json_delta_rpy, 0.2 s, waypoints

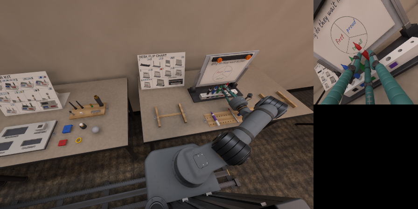R 554 -512 106, 100 0 -4, 0 -100 -1, 26. Base. Camera 13 156 733, 60 -11 -79, -17 -98 0

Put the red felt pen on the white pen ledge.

{"arm": {"position": {"x": 0.0, "y": 0.0, "z": -5.0}, "grip": 0.14}}
